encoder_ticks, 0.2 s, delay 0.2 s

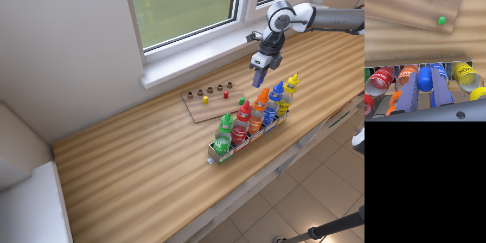R joints 74 99 -82 126 -78 90 -143, 619 -68 222, 1 1 -100, 25 -97 0, 21. Torso joints 690. Base. Camera 248 426 661, 59 -28 -76, -47 -88 -4
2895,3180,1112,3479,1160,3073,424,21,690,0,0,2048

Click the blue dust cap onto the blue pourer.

3009,3207,1231,3528,1259,3133,391,0,690,0,0,2048
